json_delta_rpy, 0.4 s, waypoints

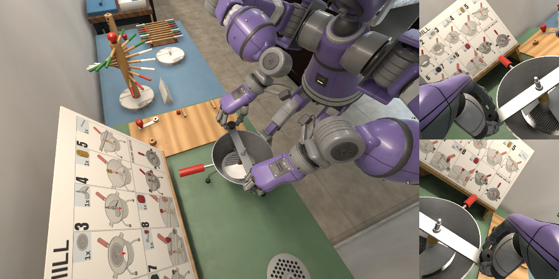R 518 -41 959, 0 1 -100, 91 -41 0, 20, tips 15 28 124, 24 63 125, 6 64 125, -10 41 58. L 600 158 959, 0 0 -100, -91 41 0, 20, tips 15 -30 124, 24 -65 125, 6 -65 125, -10 -40 59. Base. Camera 823 220 1448, -35 -44 -83, -78 63 0

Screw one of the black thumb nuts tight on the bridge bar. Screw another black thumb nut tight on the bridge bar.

{"right": {"position": {"x": -0.5, "y": -0.5, "z": 0.1}, "rotation": {"roll": 0.0, "pitch": 0.0, "yaw": -44.3}, "grip": 0.05, "thumb": {"thumb_x": 2.5, "thumb_y": 11.1, "thumb_z": -3.0}, "index": {"index_x": -1.0, "index_y": -5.2, "index_z": -1.6}, "middle": {"middle_x": 0.0, "middle_y": -5.0, "middle_z": -2.0}, "ring": {"ring_x": 0.0, "ring_y": 0.7, "ring_z": -1.5}}, "left": {"position": {"x": 0.6, "y": -1.0, "z": 0.2}, "rotation": {"roll": -0.2, "pitch": 0.1, "yaw": -43.9}, "grip": 0.05, "thumb": {"thumb_x": 1.0, "thumb_y": -11.5, "thumb_z": -3.1}, "index": {"index_x": -0.7, "index_y": 6.0, "index_z": -1.1}, "middle": {"middle_x": 0.0, "middle_y": 4.3, "middle_z": -1.6}, "ring": {"ring_x": 0.0, "ring_y": -0.7, "ring_z": -1.4}}, "base": {"forward": -0.3, "left": -0.3, "turn_left": 0.0}}
